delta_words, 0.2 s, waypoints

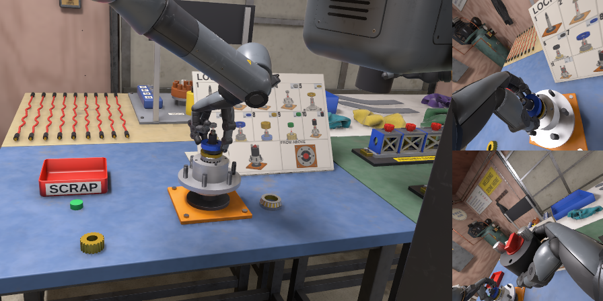R 378 159 1031, -95 26 -15, -16 0 99, 76, tips 9 1 123, 28 93 125, 6 95 125, -17 96 121. L -4 340 930, 0 100 0, 76 0 -65, 53, tips 17 -12 124, 27 -80 125, 6 -81 125, -13 -40 67. Base. Camera 505, 3 36 93, 100 -8 0

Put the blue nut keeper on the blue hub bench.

R up 2 near 1 tipaway 0 close 15t509542495i498476500m500486499r501495500 L near 1 tipaway 0 close 9t500496500i500506500m500506500r500500500 B500500500
